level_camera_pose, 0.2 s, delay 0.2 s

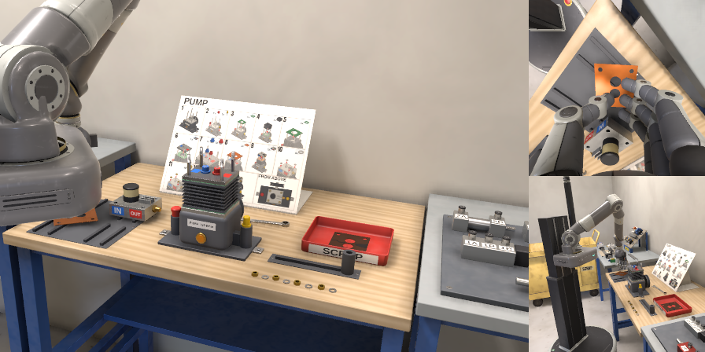R -462 502 1259, -1 100 1, -38 -2 92, 7, tips 0 -16 175, 30 16 178, 0 14 178, -30 14 178. Base. Camera 1354, 1 33 95, 100 -4 0
R384625565499600501462498592007t500500500i500500500m500500500r500500500 B500500500

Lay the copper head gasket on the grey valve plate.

R384625565499600501462498592000t500506500i500494500m500493500r500494500
